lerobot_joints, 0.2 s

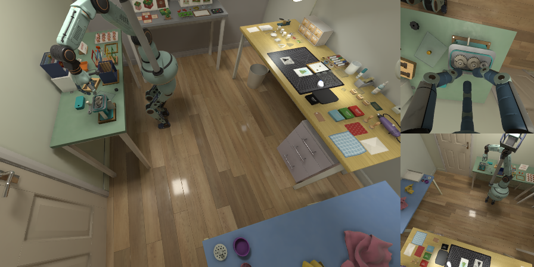R joints -59 27 80 -9 67 -12, 284 473 1027, 1 1 -100, 26 97 1, 23, tips 0 -20 147, 17 10 146, -17 10 147. Torso joints 237. Base. Camera -240 1318 1760, -10 -50 -86, -98 18 1
{"j1.pos": -59.4, "j2.pos": 27.5, "j3.pos": 79.9, "j4.pos": -9.1, "j5.pos": 67.4, "j6.pos": -12.5, "grip.pos": 16, "thumb_x.pos": 0.0, "thumb_y.pos": -19.7, "thumb_z.pos": 146.7, "index_x.pos": 17.3, "index_y.pos": 10.1, "index_z.pos": 146.4, "middle_x.pos": -16.5, "middle_y.pos": 9.6, "middle_z.pos": 146.6, "t1.pos": 237.0, "forward.pos": 0.0, "left.pos": 0.0, "turn_left.pos": 0.0}

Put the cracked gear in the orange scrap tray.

{"j1.pos": -58.9, "j2.pos": 27.2, "j3.pos": 81.9, "j4.pos": -9.2, "j5.pos": 65.6, "j6.pos": -11.7, "grip.pos": 17, "thumb_x.pos": 0.0, "thumb_y.pos": -19.9, "thumb_z.pos": 146.8, "index_x.pos": 17.6, "index_y.pos": 10.3, "index_z.pos": 146.5, "middle_x.pos": -16.8, "middle_y.pos": 9.8, "middle_z.pos": 146.8, "t1.pos": 237.0, "forward.pos": 0.0, "left.pos": 0.0, "turn_left.pos": 0.0}
